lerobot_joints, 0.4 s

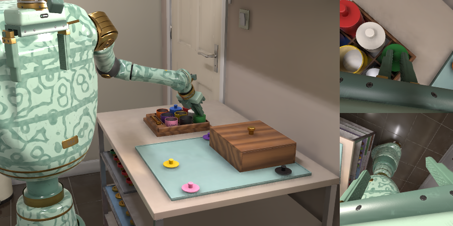R joints 129 53 -89 117 -106 133 -160, 343 -231 479, 0 0 -100, 0 -100 0, 110. L joints -43 37 49 91 45 -67 -103, 116 753 74, 8 59 -81, 99 -12 2, 15. Torso joints 396. Base. Camera 1042 -780 670, -55 78 -32, 82 57 -1
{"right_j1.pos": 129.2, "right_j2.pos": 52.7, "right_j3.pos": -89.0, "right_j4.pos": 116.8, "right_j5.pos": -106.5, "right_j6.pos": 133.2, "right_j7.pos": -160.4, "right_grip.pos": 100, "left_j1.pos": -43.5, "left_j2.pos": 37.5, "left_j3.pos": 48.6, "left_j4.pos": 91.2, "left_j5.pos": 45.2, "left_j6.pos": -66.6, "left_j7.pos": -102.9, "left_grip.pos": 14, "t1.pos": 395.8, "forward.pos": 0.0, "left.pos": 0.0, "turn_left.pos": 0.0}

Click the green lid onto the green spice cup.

{"right_j1.pos": 129.4, "right_j2.pos": 52.9, "right_j3.pos": -89.0, "right_j4.pos": 116.8, "right_j5.pos": -106.5, "right_j6.pos": 133.4, "right_j7.pos": -160.7, "right_grip.pos": 100, "left_j1.pos": -45.0, "left_j2.pos": 38.0, "left_j3.pos": 49.8, "left_j4.pos": 92.2, "left_j5.pos": 48.4, "left_j6.pos": -68.3, "left_j7.pos": -102.9, "left_grip.pos": 8, "t1.pos": 395.0, "forward.pos": 0.1, "left.pos": 0.1, "turn_left.pos": 0.0}
